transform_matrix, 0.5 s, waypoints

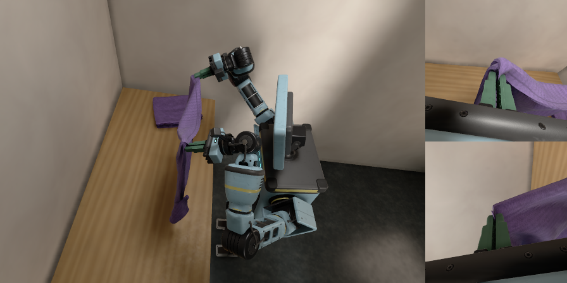R 442 -241 749, 86 14 -50, -49 -9 -87, 3. L 447 131 744, 85 -15 -51, -18 -98 0, 4. Base. Camera 465 612 1436, -11 -60 -80, -99 -2 16
right matrix: 0.167 -0.488 0.856 0.442 -0.986 -0.087 0.143 -0.241 0.005 -0.868 -0.496 0.749; gripper: 0.003
left matrix: 0.499 -0.175 0.849 0.447 -0.088 -0.984 -0.152 0.131 0.862 0.001 -0.507 0.744; gripper: 0.004
base: 0.000 0.000 0.000

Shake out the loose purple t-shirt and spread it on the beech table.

right matrix: 0.168 -0.488 0.857 0.442 -0.986 -0.088 0.143 -0.241 0.006 -0.868 -0.496 0.750; gripper: 0.000
left matrix: 0.498 -0.177 0.849 0.447 -0.089 -0.984 -0.153 0.132 0.863 0.001 -0.506 0.744; gripper: 0.000
